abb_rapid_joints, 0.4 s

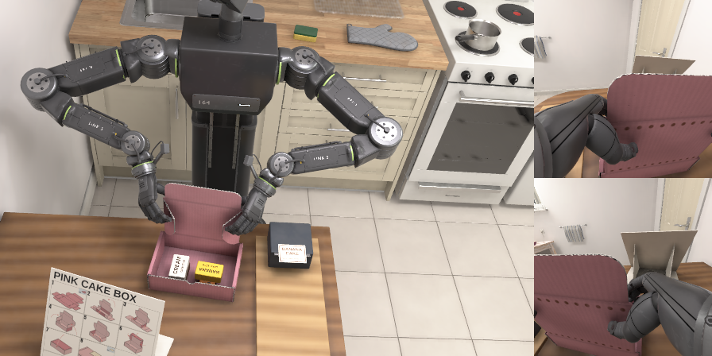R joints 66 71 -92 139 15 -45 127, 439 -132 998, 19 68 -71, 96 -27 0, 35, tips 13 16 104, 19 65 105, 4 61 105, -10 61 102, -22 60 92. L joints 73 51 -96 129 21 -45 122, 457 22 996, 3 -70 -71, -100 -4 0, 37, tips 13 -16 103, 15 -68 104, 3 -64 105, -11 -64 102, -24 -65 92. Torso joints 770. Base. Camera 1398 -13 2148, -69 9 -72, 2 99 10
T_ROB_R: MoveAbsJ [66.4,71.4,-92.3,138.9,15.0,-45.3,126.9], vmax, fine, tool0;
T_ROB_R: g_MoveTo 34.9;
T_ROB_R: Set_thumb [12.8,15.7,103.5];
T_ROB_R: Set_index [18.5,64.9,104.8];
T_ROB_R: Set_middle [3.6,61.5,104.9];
T_ROB_R: Set_ring [-10.5,61.4,101.9];
T_ROB_R: Set_little [-22.4,60.1,92.1];
T_ROB_L: MoveAbsJ [73.3,50.7,-96.4,129.0,20.9,-45.1,122.4], vmax, fine, tool0;
T_ROB_L: g_MoveTo 37.1;
T_ROB_L: Set_thumb [12.6,-16.2,103.4];
T_ROB_L: Set_index [14.7,-67.8,104.4];
T_ROB_L: Set_middle [2.9,-63.9,104.8];
T_ROB_L: Set_ring [-10.7,-63.8,101.9];
T_ROB_L: Set_little [-23.9,-64.9,91.6];
Set_torso [770.2];
Set_base [0.0,0.0,0.0];

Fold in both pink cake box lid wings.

T_ROB_R: MoveAbsJ [66.3,72.9,-92.4,138.0,15.5,-43.1,126.1], vmax, fine, tool0;
T_ROB_R: g_MoveTo 51.3;
T_ROB_R: Set_thumb [12.7,7.8,104.5];
T_ROB_R: Set_index [16.7,77.3,103.4];
T_ROB_R: Set_middle [3.6,70.9,104.9];
T_ROB_R: Set_ring [-10.5,71.1,101.9];
T_ROB_R: Set_little [-22.6,72.4,92.2];
T_ROB_L: MoveAbsJ [73.6,52.1,-96.7,128.5,21.5,-43.2,121.5], vmax, fine, tool0;
T_ROB_L: g_MoveTo 51.7;
T_ROB_L: Set_thumb [12.6,-8.8,104.5];
T_ROB_L: Set_index [18.2,-74.6,105.5];
T_ROB_L: Set_middle [3.9,-71.6,105.6];
T_ROB_L: Set_ring [-10.7,-71.1,101.9];
T_ROB_L: Set_little [-23.2,-72.4,91.7];
Set_base [0.1,0.1,0.0];
